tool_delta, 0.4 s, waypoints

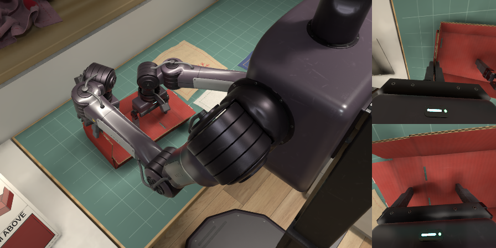R -94 964 767, -1 100 1, -74 0 -67, 110. L -242 874 638, -17 97 -15, 73 23 65, 3. Base. Camera 979, 2 79 61, 100 -3 0

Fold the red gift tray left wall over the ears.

R506499514499502501500 L501480515491500500501 B500500500
